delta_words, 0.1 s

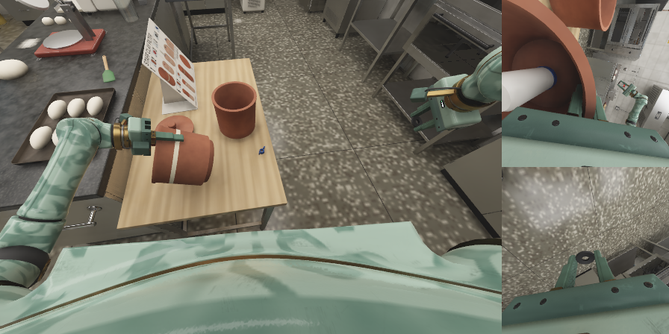R 473 350 341, 22 91 36, -9 -35 93, 32. L -220 406 317, 85 45 27, 45 -89 7, 11. Base. Camera 650, 0 88 48, 100 0 0

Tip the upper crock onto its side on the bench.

R left 2 up 1 tipaway 0 close 10 L left 3 up 3 near 1 tipaway 0 close 11 B501505498
